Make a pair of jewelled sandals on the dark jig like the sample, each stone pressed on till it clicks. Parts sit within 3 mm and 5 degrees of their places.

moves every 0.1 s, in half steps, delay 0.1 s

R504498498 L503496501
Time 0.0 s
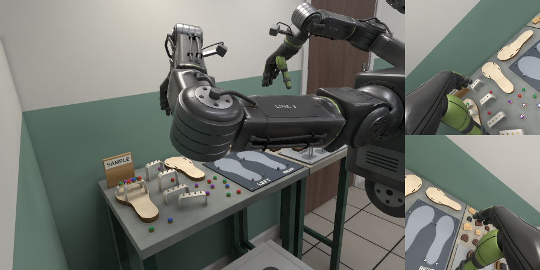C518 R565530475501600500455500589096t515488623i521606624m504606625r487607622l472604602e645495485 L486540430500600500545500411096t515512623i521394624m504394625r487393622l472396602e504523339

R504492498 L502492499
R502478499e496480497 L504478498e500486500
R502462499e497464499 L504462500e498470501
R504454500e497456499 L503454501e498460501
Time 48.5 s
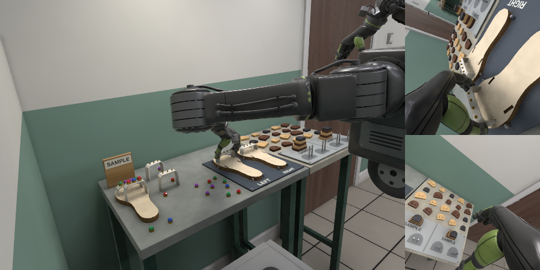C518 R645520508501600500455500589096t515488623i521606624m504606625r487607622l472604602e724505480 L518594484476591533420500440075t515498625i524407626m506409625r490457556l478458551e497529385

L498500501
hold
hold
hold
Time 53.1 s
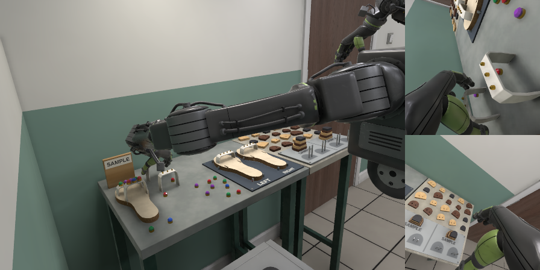C518 R645520507501600500455500589096t515488623i521606624m504606625r487607622l472604602e724505480 L451597465456579542430499428076t515498624i524407625m506407625r490460566l478461560e496535372

L502500499t500494500i500505500m500505500
Lt500494500i500505500m500505500
Lt500494500i500505500m500505500
Lt500499500i500501500m500505500
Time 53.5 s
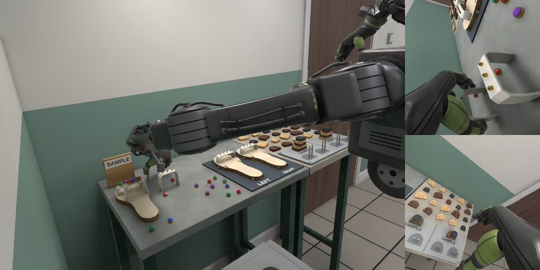C518 R645520507501600500455500589096t515488623i521606624m504606625r487607622l472604602e724505480 L451597465456579542430499428066t515494624i524412625m506413626r490460566l478461560e496535372

Lt500499500m500501500
Lt500491500i500504500m500503499r500500499l501500499
Lt501483499i499507500m500505499r500500497l501500497
Lt501478499i499510500m500509499
L502488499r500500497
L506478499t501480498i499512500m500511499r500500497l501500498
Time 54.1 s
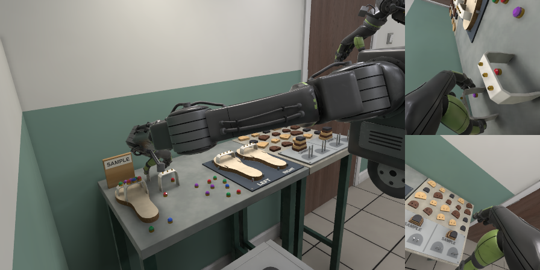C518 R645520507501600500455500589096t515488623i521606624m504606625r487607622l472604602e724505480 L451597465456579542430499428063t515491624i524412625m506413625r490460564l479461557e496535372

L525468505499502498500l501499498
L548464513r500500497l500500498
L571468519497502499500r500500497l500500498
L589474523496504497500
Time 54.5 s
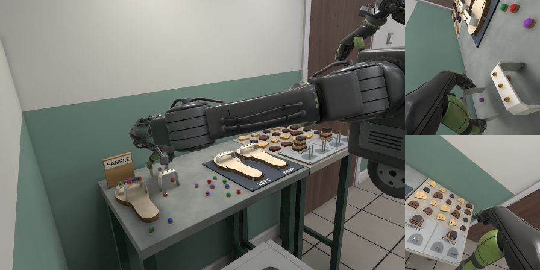C518 R645520507501600500455500589096t515488623i521606624m504606625r487607622l472604602e724505480 L458591467457580542430499429063t515492624i524413625m506414625r490460561l479460555e496531368

L598474527495506496500t501479498m500509499r500499497l500499498e498480496
L601476528495506496500e497476504
L601476528496506497500
L598476527496506497500r500499498l500499499
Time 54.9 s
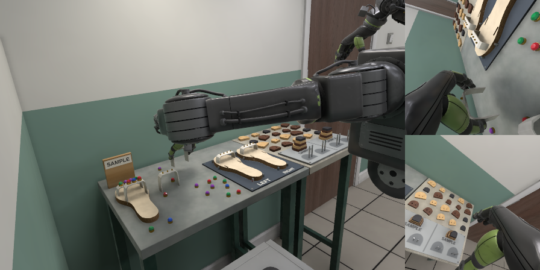C518 R645520507501600500455500589096t515488623i521606624m504606625r487607622l472604602e724505480 L479586473460582541427498432063t515492624i524413625m506414625r490459558l478459552e496527368

L598474527498504496500
L600474526497504495500
L599476525495506496500r499498499l500499499
L597478525496506497500e499484541
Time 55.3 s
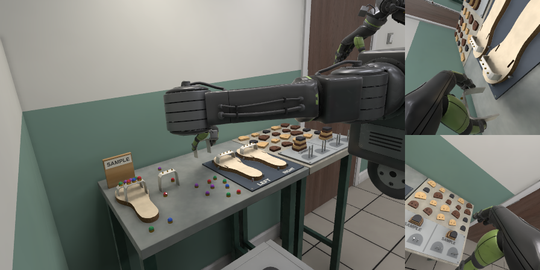C518 R645520507501600500455500589096t515488623i521606624m504606625r487607622l472604602e724505480 L501581480464584541424499435063t515492624i524413625m506414625r490458556l478459551e495524374

L598476527496504497500e503480548
L598476527498504496500e505480552
L598476527497504495500
L598476527497506495500
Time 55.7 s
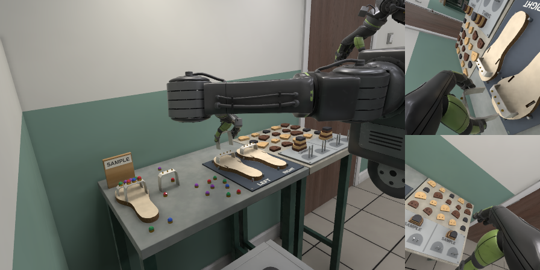C518 R645520508501600500455501589096t515488623i521606624m504606625r487607622l472604602e724505480 L523576486467585540422499438063t515492624i524413625m506414625r489457555l478458551e496520385

L597480525496506497500
L595488525496504497500
L584518521498504496500
L567550516499504498500
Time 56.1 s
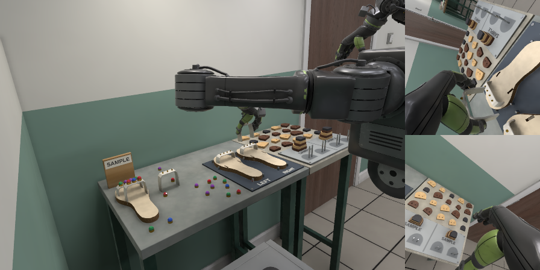C518 R645520508501600500455500589096t515488623i521606624m504606625r487607622l472604602e724505480 L544573493471587539419499441063t515492624i524413625m506414625r489457555l478458551e500520399

L539564509
L514562501e507526517
L501546497e504520507
L498526496
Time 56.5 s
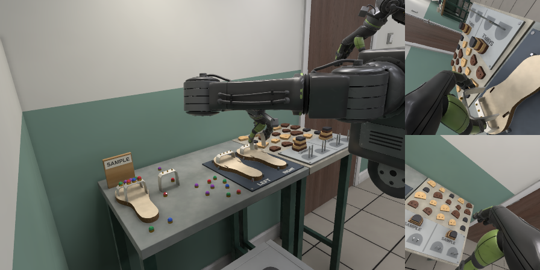C518 R645520508501600500455500589096t515488623i521606624m504606625r487607622l472604602e724505480 L551587495471588539419499442063t515492624i524413625m506414625r489457556l478458551e502526404

L501510497
hold
hold
hold
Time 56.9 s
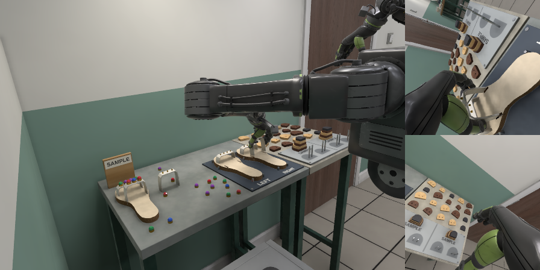C518 R645520508501600500455500589096t515488623i521606624m504606625r487607622l472604602e724505480 L551590495471588539418499442063t515492624i524413625m506414625r489457556l478458551e502527404

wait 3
L501502497
L501506497
L501506497
L499504498
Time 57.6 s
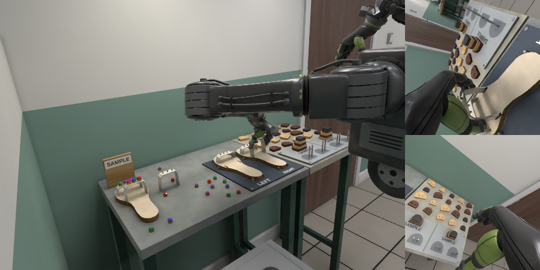C518 R645520508501600500455500589096t515488623i521606624m504606625r487607622l472604602e724505480 L552591494471588539419499442063t515492624i524413625m506414625r489457556l478458551e502528404

L499502498
L499502498
L499502498
L499502498501500502500
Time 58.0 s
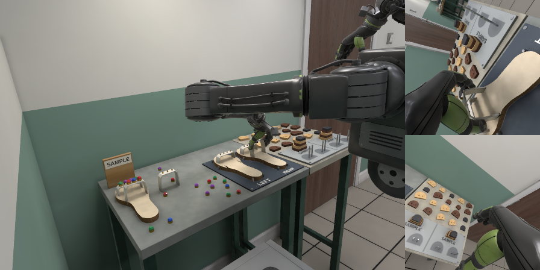C518 R645520508501600500455500589096t515488623i521606624m504606625r487607622l472604602e724505480 L551592495471588539418499442063t515492624i524413625m506414625r489457556l478458551e502528404

L502502495508500507500
L506504490518500513500
L506504490517500511500
L502504492513498507500
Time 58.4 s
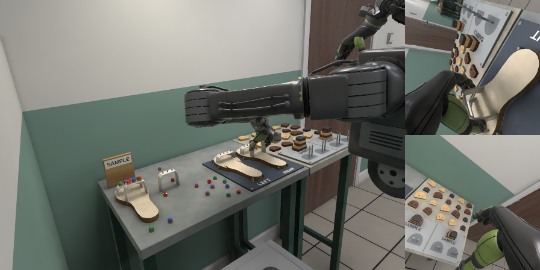C518 R645520508501600500455500589096t515488623i521606624m504606625r487607622l472604602e724505480 L552593494465581547419499442063t515492624i524413625m506414625r489457556l478458551e502533402

L502502495507500505500
L501498497504500503500
hold
hold
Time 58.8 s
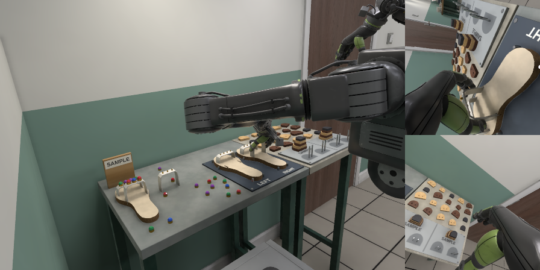C518 R645520508501600500455500589096t515488623i521606624m504606625r487607622l472604602e724505480 L552593493463579549419499441063t515492624i524413625m506414625r489457556l478458551e502535401

L501502497
L500506496t501484499i500508500m499507499
L498506496t500495500i500503500m500502500
L499502498t500501500i500499500m500499500
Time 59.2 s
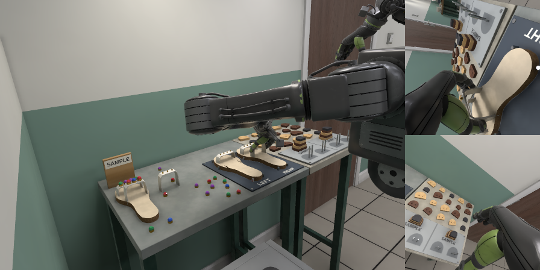C518 R645520508501600500455500589096t515488623i521606624m504606625r487607622l472604602e724505480 L552594493463579549419499442064t515492624i524413625m506414625r489457556l478458551e502536401

L499500498t500503500i500497500m500497500
Lt500505500i500495500m500495500
Lt500510500i500490500m500490500r500502504l501502503
Lt500508500i500494500m500493500l501503504
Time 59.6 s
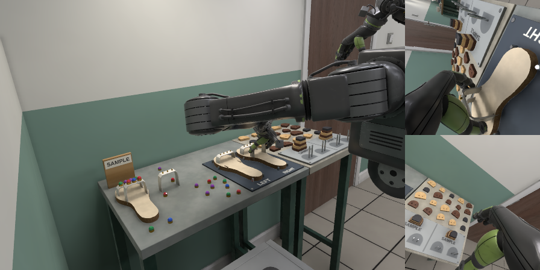C518 R645520508501600500455500589096t515488623i521606624m504606625r487607622l472604602e724505480 L552595493463579549419499442076t515498625i524407626m506408626r489457556l478458551e502536401

Lr500502507l500502504
L501496497r500500504l501502503
L501488497r500500502l501502503
L499474498r500500502l501501503
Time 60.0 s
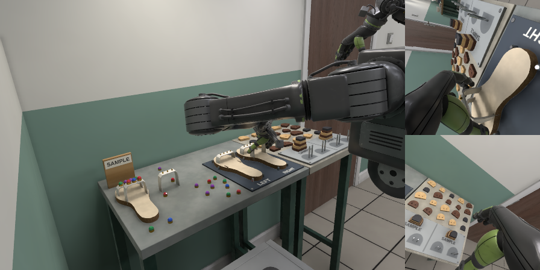C518 R645520508501600500455500589096t515488623i521606624m504606625r487607622l472604602e724505480 L552594493463579549419499442084t515503624i524404625m506404626r490459562l479461556e502535401

L499450498
L498430496r500500502
L483416489497500499500r500500502l500499501e489438483
Re498500501 L464414478496500497500e485432463
